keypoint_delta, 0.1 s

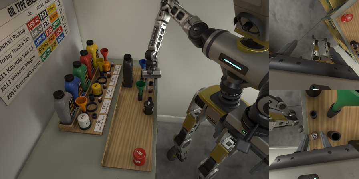R 105 765 812, 2 94 -35, -100 0 -5, 40. L 277 458 232, 0 100 0, -50 0 86, 110. Base. Camera 812, 0 69 72, 100 0 0

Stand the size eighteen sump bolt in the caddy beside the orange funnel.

R500500500 L500500500 B500500500
